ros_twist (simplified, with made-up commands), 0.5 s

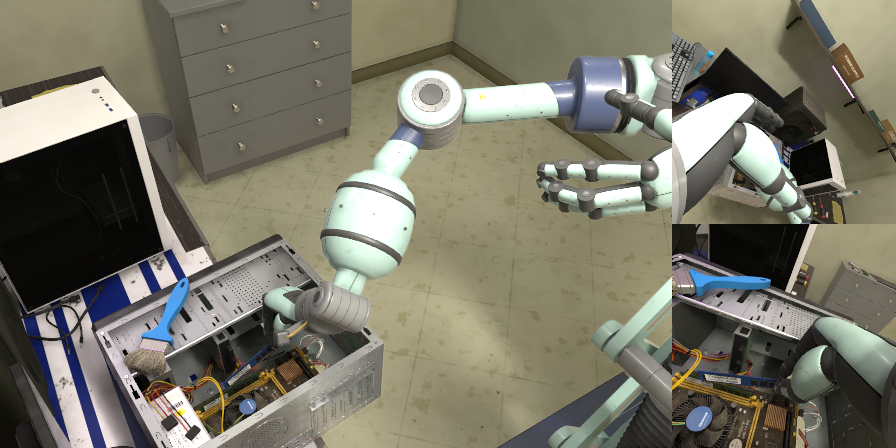R 646 -380 762, 24 -9 -97, -1 -100 9, 0, tips 14 41 124, 17 52 125, 7 44 65, -10 38 58. L 398 -108 1241, 23 -96 -18, -92 -27 27, 96, tips 15 12 123, 21 -106 124, 4 -106 125, -13 -107 122. Camera 849 216 1598, -35 -64 -68, -87 49 -1

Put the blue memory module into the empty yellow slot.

right_twist: {linear: {x: 0.014, y: -0.001, z: -0.022}, angular: {x: 0.03, y: 0.00, z: -0.10}}
right_gripper: {position: 0.000}
right_thumb: {thumb_x: 0.000, thumb_y: 0.000, thumb_z: 0.000}
right_index: {index_x: 0.000, index_y: 0.000, index_z: 0.000}
right_middle: {middle_x: 0.000, middle_y: 0.000, middle_z: 0.000}
right_ring: {ring_x: 0.000, ring_y: 0.000, ring_z: 0.000}
left_twist: {linear: {x: 0.000, y: 0.000, z: 0.000}, angular: {x: 0.00, y: 0.00, z: 0.00}}
left_gripper: {position: 0.096}
left_thumb: {thumb_x: 0.000, thumb_y: 0.000, thumb_z: 0.000}
left_index: {index_x: 0.000, index_y: 0.000, index_z: 0.000}
left_middle: {middle_x: 0.000, middle_y: 0.000, middle_z: 0.000}
left_ring: {ring_x: 0.000, ring_y: 0.000, ring_z: 0.000}
